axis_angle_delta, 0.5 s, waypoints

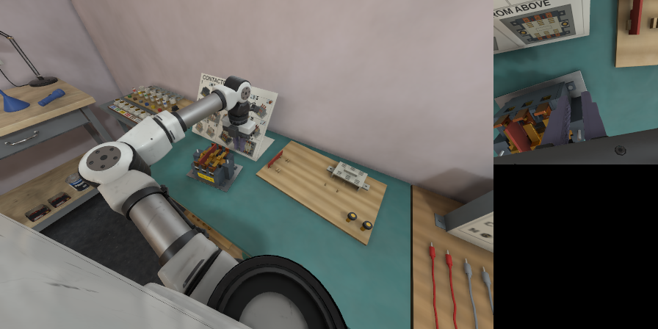R 700 221 124, 0 0 -100, -20 -98 0, 16. Base. Head 20 47. Camera 245 27 552, 64 23 -73, 34 -94 0

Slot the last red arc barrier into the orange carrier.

position: 10.2 -14.6 -5.3; rotation: -0.05 0.01 -1.00 8.9
base: 0.0 0.0 0.0
